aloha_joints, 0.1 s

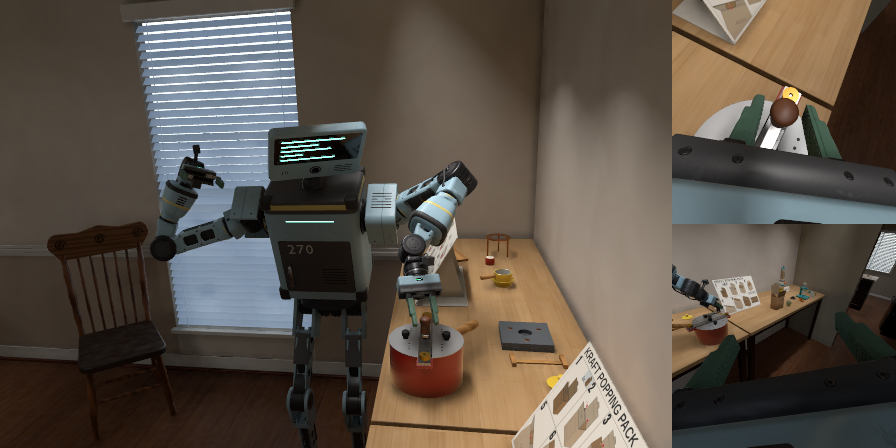R joints 60 63 50 140 -70 87 9, 254 -320 525, 81 58 -7, 57 -74 35, 110. L joints -21 131 22 109 -122 41 89, 593 407 213, 70 19 -69, 27 -96 0, 44. Torso joints 466. Base. Camera 1878 451 838, -94 -20 -27, -19 98 -5
[-0.363, 2.291, 0.390, 1.896, -2.134, 0.709, 1.551, 0.40, 1.045, 1.100, 0.868, 2.446, -1.217, 1.525, 0.158, 1.00, 0.466, 0.000, 0.000, 0.000]

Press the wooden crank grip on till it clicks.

[-0.336, 2.295, 0.387, 1.895, -2.096, 0.711, 1.521, 0.40, 1.044, 1.100, 0.869, 2.446, -1.217, 1.526, 0.158, 1.00, 0.466, 0.000, 0.000, 0.000]
